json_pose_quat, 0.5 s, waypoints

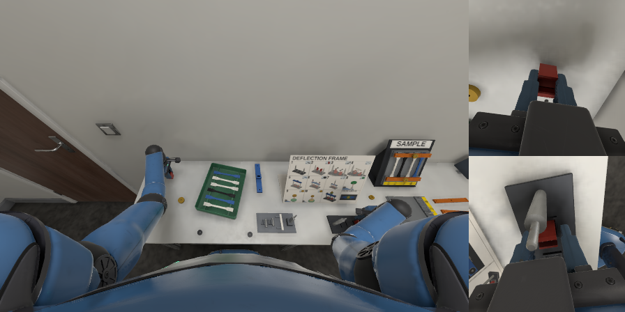R 302 -643 49, 0 0 -100, -100 0 0, 40. L 575 393 56, 0 0 -100, 100 -1 0, 26. Base. Head 0 54. Camera 103 0 897, 59 0 -81, 0 -100 0
{"right": {"position": [0.302, -0.643, 0.049], "rotation": [0.000, 0.708, -0.707, 0.002], "gripper": 0.040}, "left": {"position": [0.575, 0.393, 0.056], "rotation": [0.002, 0.709, 0.705, -0.001], "gripper": 0.026}, "base": [0.000, 0.000, 0.000], "head": [0.001, 0.942]}

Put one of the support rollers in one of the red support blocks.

{"right": {"position": [0.302, -0.629, 0.082], "rotation": [0.000, 0.705, -0.709, 0.002], "gripper": 0.060}, "left": {"position": [0.576, 0.393, 0.057], "gripper": 0.000}}
